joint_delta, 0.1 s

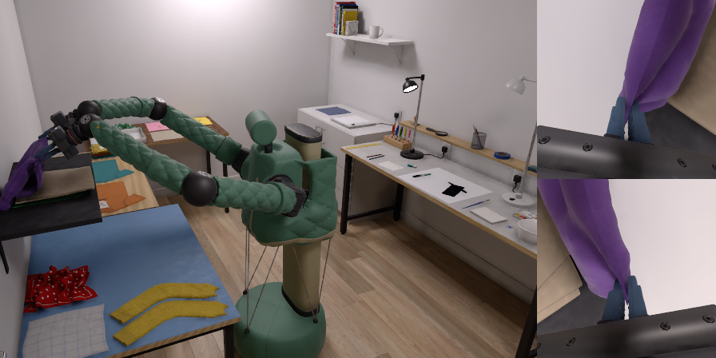R joints 126 33 -102 85 66 -62 -29, 990 -147 534, 90 0 -44, 44 0 90, 7. L joints 118 28 -90 82 59 -70 -31, 995 77 532, 90 0 -44, -44 1 -90, 7. Torso joints 463. Base. Camera 843 1719 1065, -38 -84 -40, -91 41 0

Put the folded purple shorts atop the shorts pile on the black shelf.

R500519498547460501541499 L496520499550463501541498 B500500500
